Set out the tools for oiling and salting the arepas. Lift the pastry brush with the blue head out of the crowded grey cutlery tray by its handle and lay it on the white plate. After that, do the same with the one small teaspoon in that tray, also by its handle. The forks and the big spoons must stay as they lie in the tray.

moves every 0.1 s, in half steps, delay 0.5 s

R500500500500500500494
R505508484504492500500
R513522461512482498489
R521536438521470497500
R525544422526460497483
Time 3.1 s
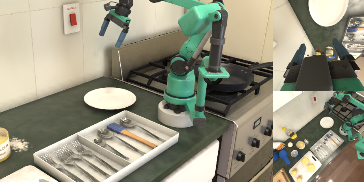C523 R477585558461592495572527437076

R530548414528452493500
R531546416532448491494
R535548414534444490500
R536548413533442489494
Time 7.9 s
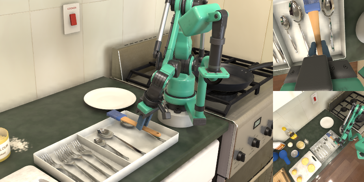C523 R509631489477593528564493576016

R465488597498530501500
R464494600498534501500
R461498602501534502500
R460498605501536502500
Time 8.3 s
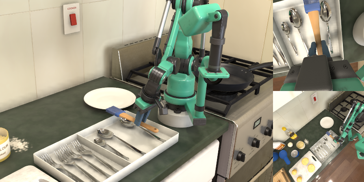C523 R506629494478593528567493574016

R461498602501536502500
R462502601502534503500
R461512599502532503500
R465526593504528503500
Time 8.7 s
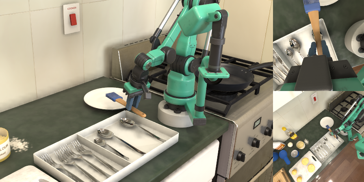C523 R499626514484594531582495558016

R474542569503518501500
R482552542503508501500
R490544519
R497532506
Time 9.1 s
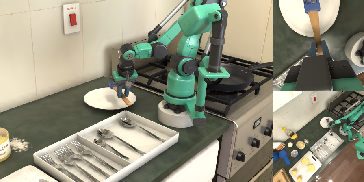C523 R490626536492594534594496534016

R498518501
hold
hold
hold
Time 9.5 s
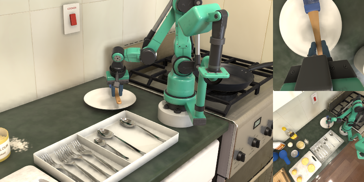C523 R485635552496593536598496520016

R500500500500500500511
hold
hold
hold
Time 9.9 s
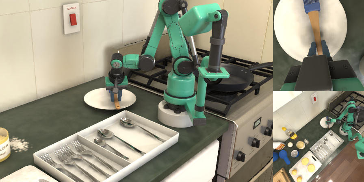C523 R484639553496593536598496520016

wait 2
R502488499
R501470497
R500454484498498501500
R502444462498492501500
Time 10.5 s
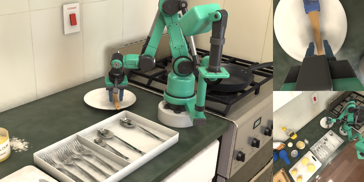C523 R484639553496593536598496520027

R505452435501486502500
R507476409501480502500
R506492396500474504500
R506498391500470504500
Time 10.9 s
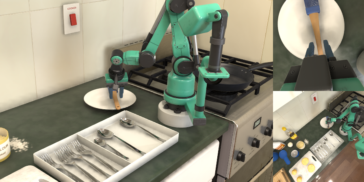C523 R484635552496593536598497520027

R505502390502468503500
R506502387502468503500
R507500389503468505500
R506500391503470505500
